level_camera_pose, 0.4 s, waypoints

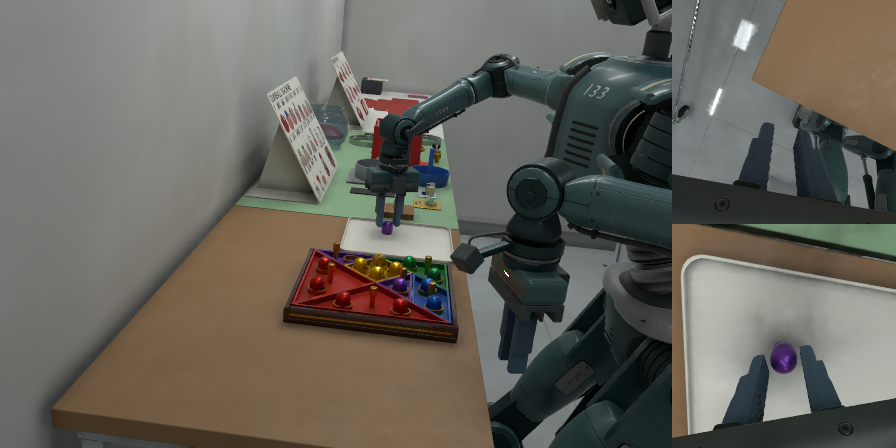R 155 483 1485, 0 100 0, 96 0 28, 30. L 241 395 731, 0 100 0, -13 0 99, 20. Base. Camera 517, 2 32 95, 100 -8 0
R539621621500600500596500528030 L560599433500600500487500599020 B500500500

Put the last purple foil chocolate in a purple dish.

R539622621500600500596500528024
